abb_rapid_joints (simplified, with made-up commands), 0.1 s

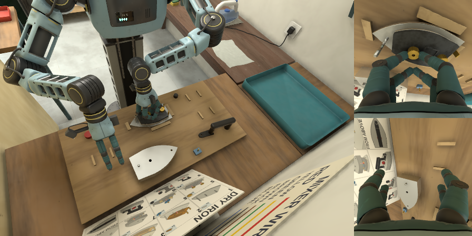R joints 30 45 -28 112 -140 92 34, 534 -269 934, 43 -3 -90, -90 -2 -43, 112, tips 19 -64 131, 19 64 131, -19 64 131, -19 -64 131. L joints 83 0 -104 91 -113 81 -156, 421 -70 870, 27 8 -96, -31 95 -1, 17, tips 18 17 131, 19 -16 131, -19 -5 127, -19 6 127. Torso joints 710. Base. Camera 803 -249 1507, -42 36 -83, 49 86 13
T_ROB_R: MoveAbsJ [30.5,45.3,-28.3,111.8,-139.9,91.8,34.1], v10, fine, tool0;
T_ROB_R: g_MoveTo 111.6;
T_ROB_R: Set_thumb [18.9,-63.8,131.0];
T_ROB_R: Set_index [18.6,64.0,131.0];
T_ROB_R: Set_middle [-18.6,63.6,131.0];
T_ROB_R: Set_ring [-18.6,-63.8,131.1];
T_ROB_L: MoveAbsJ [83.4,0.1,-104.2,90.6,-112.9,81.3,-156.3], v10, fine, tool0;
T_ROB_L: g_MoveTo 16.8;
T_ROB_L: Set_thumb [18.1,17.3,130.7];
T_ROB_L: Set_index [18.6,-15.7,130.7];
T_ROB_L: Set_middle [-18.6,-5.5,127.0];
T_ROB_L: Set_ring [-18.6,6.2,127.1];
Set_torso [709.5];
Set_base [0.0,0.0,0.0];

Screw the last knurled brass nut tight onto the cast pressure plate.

T_ROB_R: MoveAbsJ [30.4,45.3,-28.3,111.8,-139.9,91.8,34.1], v10, fine, tool0;
T_ROB_R: g_MoveTo 111.4;
T_ROB_R: Set_thumb [18.8,-63.8,131.1];
T_ROB_R: Set_index [18.6,63.9,131.0];
T_ROB_R: Set_middle [-18.6,63.5,131.1];
T_ROB_R: Set_ring [-18.6,-63.7,131.2];
T_ROB_L: MoveAbsJ [84.2,1.3,-104.9,92.4,-113.2,78.2,-164.8], v80, fine, tool0;
T_ROB_L: g_MoveTo 1.9;
T_ROB_L: Set_thumb [18.2,5.0,125.9];
T_ROB_L: Set_index [18.6,3.5,122.4];
T_ROB_L: Set_middle [-18.6,2.1,122.8];
T_ROB_L: Set_ring [-18.6,-1.4,122.6];
Set_base [-0.1,0.1,0.0];
